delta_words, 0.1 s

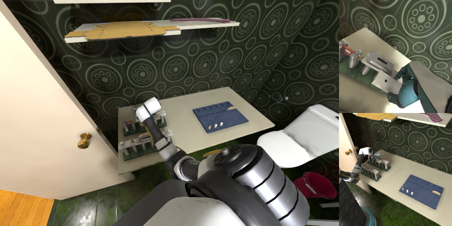R -123 590 533, 0 100 0, -22 0 97, 20, tips 15 22 124, 16 69 126, 7 45 63, -10 42 56, -22 42 51. Base. Head -38 46. Camera 764, 0 72 69, 100 0 0

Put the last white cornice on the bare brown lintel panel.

R left 55 up 14 near 6 ccw 1 tipleft 1 close 15t501518496i502483496m500500500r500500500l501499501 B500500500
